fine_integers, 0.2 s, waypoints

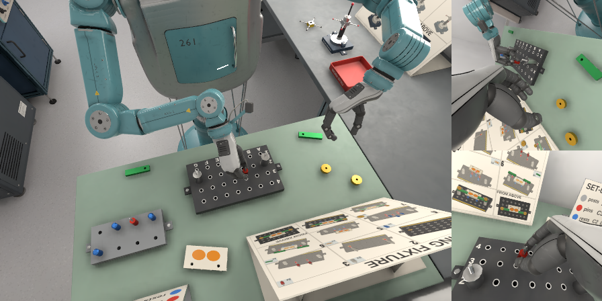R 469 27 70, 14 39 -91, 94 -35 0, 4, tips 15 32 124, 16 58 125, 7 44 63. L 470 297 161, 42 6 -91, 15 98 13, 38, tips 15 -20 125, 23 -74 125, 6 -73 125. Base. Camera 759 -77 719, -50 9 -86, 25 97 -4
46934,2686,6996,-23373,-16301,-5136,371,1519,3223,12414,1607,5778,12531,665,4412,6316,47025,29709,16117,2439,27034,1357,3847,1531,-2008,12453,2346,-7379,12510,612,-7331,12537,0,0,0

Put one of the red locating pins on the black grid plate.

46818,2930,6072,-23307,-16376,-5141,48,1608,4330,12089,1727,4808,12211,657,4410,6301,47018,29666,16128,2441,27033,1352,3857,1533,-2028,12452,2341,-7372,12511,601,-7411,12504,3,1,0
